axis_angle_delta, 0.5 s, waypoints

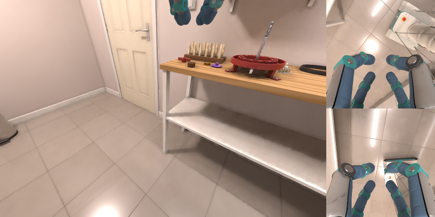R 240 -619 104, 1 1 -100, -65 76 0, 30, tips 0 -22 123, 22 0 123, 0 21 123, -22 0 123. L 380 83 190, 0 0 -100, -33 -94 0, 30, tips 0 21 123, 21 0 123, 0 -22 123, -22 0 123. Base. Head 24 34. Camera 156 36 173, 76 33 -56, 40 -92 0

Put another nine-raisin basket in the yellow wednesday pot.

right position: 0.2 0.0 0.0; rotation: 0.13 0.99 0.06 0.1; gripper: 3.0; thumb: 0.0 0.0 0.0; index: 0.1 0.0 0.0; middle: 0.0 0.0 0.0; ring: 0.0 0.0 0.0
left position: 0.2 0.0 -0.1; rotation: 0.05 0.99 -0.11 0.1; gripper: 2.9; thumb: 0.0 -0.1 0.0; index: 0.0 0.0 0.0; middle: 0.0 -0.1 -0.1; ring: 0.0 0.0 0.0
base: 12.5 0.0 -0.2
